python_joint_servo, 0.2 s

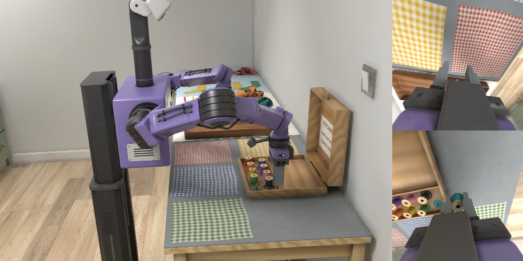R joints 122 39 49 106 -49 -78 77, 487 -179 97, 0 -1 -100, 0 -100 1, 27. L joints 160 100 28 136 -47 -127 -4, 348 339 140, 0 0 -100, -100 1 0, 42. Torso joints 669. Base. Camera 230 -1493 762, -1 94 -34, 100 -1 -5
right.servo_j([2.122, 0.684, 0.858, 1.855, -0.851, -1.364, 1.337])
right.gripper.move(0.027)
left.servo_j([2.790, 1.745, 0.483, 2.370, -0.812, -2.218, -0.067])
left.gripper.move(0.042)
torso.move(0.669)
base.move(0.000, 0.000, 0.000)

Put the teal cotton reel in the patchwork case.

right.servo_j([2.131, 0.600, 0.892, 1.945, -0.860, -1.321, 1.481])
right.gripper.move(0.022)
left.servo_j([2.790, 1.746, 0.481, 2.370, -0.815, -2.216, -0.068])
base.move(0.000, 0.000, -0.001)
